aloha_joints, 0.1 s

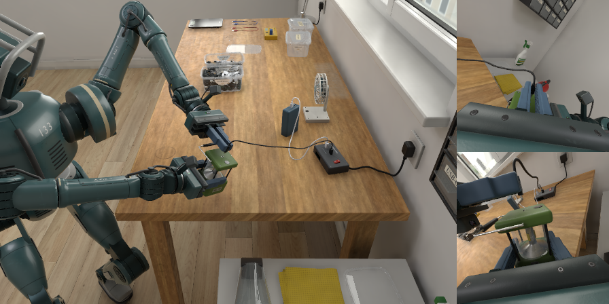R joints 103 -21 -114 60 11 13 -62, 434 366 111, 4 94 -35, 95 -14 -27, 57. L joints 14 138 -34 131 -56 -20 18, 456 390 200, 95 -15 -28, -6 -95 31, 10. Torso joints 182. Camera 1038 -123 761, -60 53 -60, 69 73 -3
[0.250, 2.411, -0.592, 2.293, -0.973, -0.354, 0.309, 0.09, 1.804, -0.365, -1.991, 1.042, 0.197, 0.233, -1.088, 0.52, 0.182]

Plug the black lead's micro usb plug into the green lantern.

[0.261, 2.398, -0.614, 2.315, -0.926, -0.375, 0.246, 0.00, 1.803, -0.363, -1.989, 1.045, 0.197, 0.231, -1.090, 0.43, 0.182]
